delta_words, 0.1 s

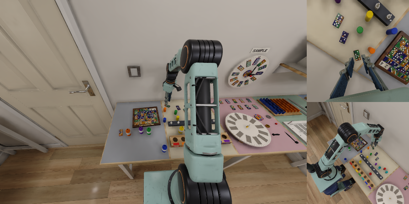R 117 583 600, 0 100 -1, -57 -1 -82, 32. Base. Head -3 45. Camera 1501, 0 71 71, 100 0 0

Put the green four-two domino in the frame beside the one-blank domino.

R right 4 down 15 away 1 cw 1
